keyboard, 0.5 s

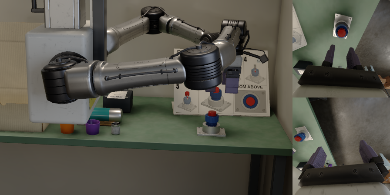R 276 401 1511, 0 100 0, -5 0 -100, 94. L 255 489 1805, 0 100 0, -5 0 -100, 35. Camera 675, 1 28 96, 100 -2 0

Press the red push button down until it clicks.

L> a1 r4 s1 z58
